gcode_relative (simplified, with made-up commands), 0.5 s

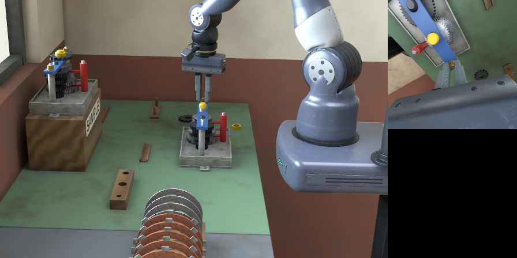R 363 -209 131, 0 -1 -100, 97 -26 0, 12. Camera 368 1437 669, 1 -93 -36, -100 -2 2

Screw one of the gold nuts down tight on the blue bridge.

G91 G1 X0.0 Y0.0 Z0.0 A0.1 B-0.2 C-57.7 S8.0
